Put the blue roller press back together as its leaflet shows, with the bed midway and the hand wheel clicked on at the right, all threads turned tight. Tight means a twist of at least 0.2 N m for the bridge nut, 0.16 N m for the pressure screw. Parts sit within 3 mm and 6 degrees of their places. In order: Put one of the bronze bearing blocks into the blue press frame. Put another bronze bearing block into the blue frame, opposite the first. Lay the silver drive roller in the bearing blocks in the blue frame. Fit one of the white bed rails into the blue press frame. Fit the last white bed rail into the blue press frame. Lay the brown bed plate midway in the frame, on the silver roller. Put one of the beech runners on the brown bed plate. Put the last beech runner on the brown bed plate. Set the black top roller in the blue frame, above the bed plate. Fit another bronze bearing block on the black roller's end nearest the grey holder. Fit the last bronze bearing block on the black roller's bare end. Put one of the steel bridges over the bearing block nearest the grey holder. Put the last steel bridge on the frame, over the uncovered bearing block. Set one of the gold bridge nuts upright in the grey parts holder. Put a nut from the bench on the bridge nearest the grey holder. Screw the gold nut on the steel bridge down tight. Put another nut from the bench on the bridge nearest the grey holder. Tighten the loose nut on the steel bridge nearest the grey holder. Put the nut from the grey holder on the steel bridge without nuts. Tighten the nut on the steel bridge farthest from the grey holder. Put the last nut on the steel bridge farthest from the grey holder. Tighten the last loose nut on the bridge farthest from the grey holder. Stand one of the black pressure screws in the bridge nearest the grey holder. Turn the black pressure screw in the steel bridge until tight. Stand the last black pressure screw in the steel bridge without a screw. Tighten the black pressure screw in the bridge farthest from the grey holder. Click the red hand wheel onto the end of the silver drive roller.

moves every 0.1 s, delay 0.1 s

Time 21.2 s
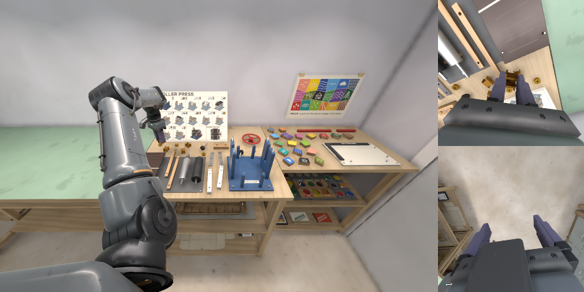C536 R574589152500600500512500401094e510515113 L417623428500600500420500559024e429535350 E583536

L522490492500519500500
L522490492500518500500
L522490492500518500500
L523490492500518500500
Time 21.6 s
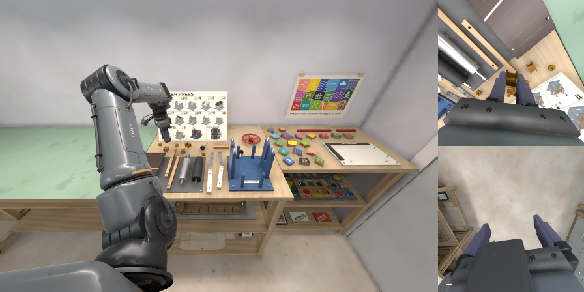C536 R574589152500600500512500401094e510515113 L427619424500600500440499580024e431528346 E583536

L523491492499519499500
L523492492499519499500
L523492492500518500500
L524492492500518500500
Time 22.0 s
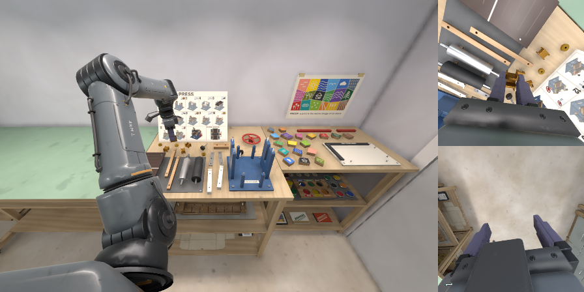C536 R574589152500600500512500401094e510515113 L437615420500600500465500594024e435522343 E583536

L524492492500518500500
L523492492500518500500
L523493492500519500500
L524493492500519499500e512489493
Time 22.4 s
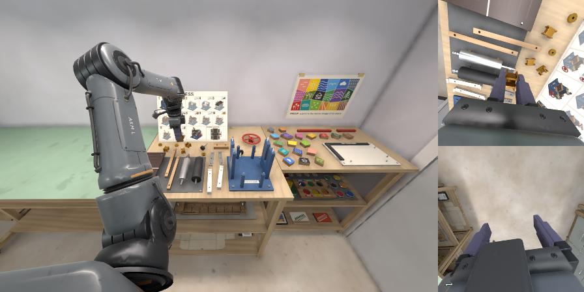C536 R574589152500600500512500401094e510515113 L447611417500600500493500600024e439517340 E583536

L524493492500518500500
L523493492500518500500
L524494492500518500500
L524493492500518500500e507495495
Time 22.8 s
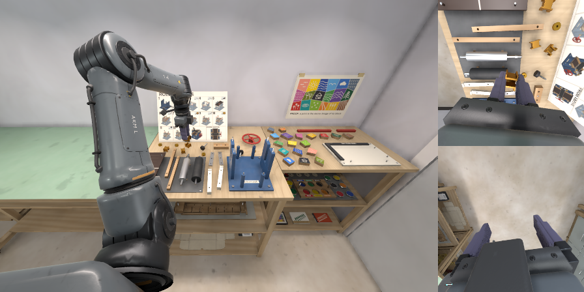C536 R574589152500600500512500401094e510515113 L459608413500600500525500597024e445512336 E583536

L524493492499519499500e501498498
L523494492499519499500e498500500
L524494492500518500500e498501501
L524494492500518500500e498502502
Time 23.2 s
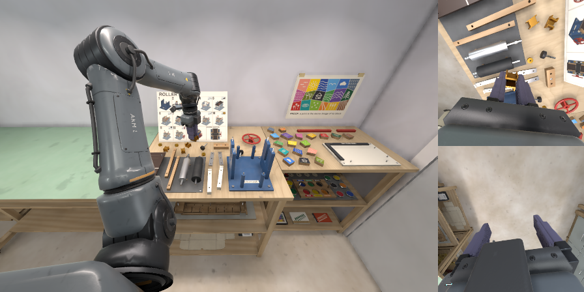C536 R574589152500600500512500401094e510515113 L468606410500600500549500587024e446511335 E583536

L524494492500518500500e499503503
L524494492500519500500e500504504
L524494492500519500500e500504505
L524494493500518500500e501504506
